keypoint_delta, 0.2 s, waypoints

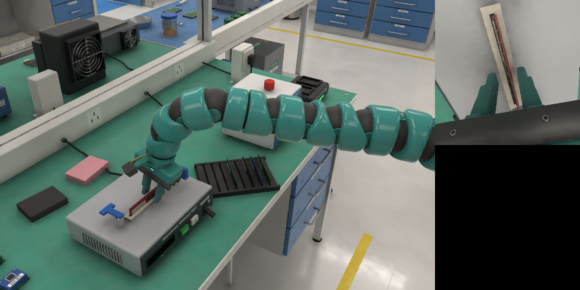R -158 688 830, -23 96 15, -81 -28 52, 28. Camera 797, 0 55 84, 100 -1 0

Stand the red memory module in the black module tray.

R501500500475493515521508486
